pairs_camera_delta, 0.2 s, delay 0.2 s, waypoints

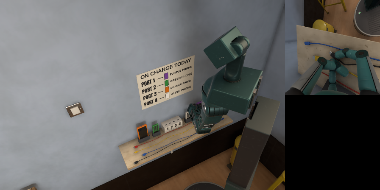R 553 217 1619, 53 63 57, -84 43 31, 23, tips 0 30 106, 14 8 137, -13 7 137. Base. Camera 1285, -12 -75 -65

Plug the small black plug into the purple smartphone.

position x=-4 y=-23 z=-19 rotation rx=-0.1 ry=-0.5 rz=-0.1 grip=-16 thumb thumb_x=+0 thumb_y=-1 thumb_z=-2 index index_x=-10 index_y=-6 index_z=-7 middle middle_x=+10 middle_y=-6 middle_z=-7
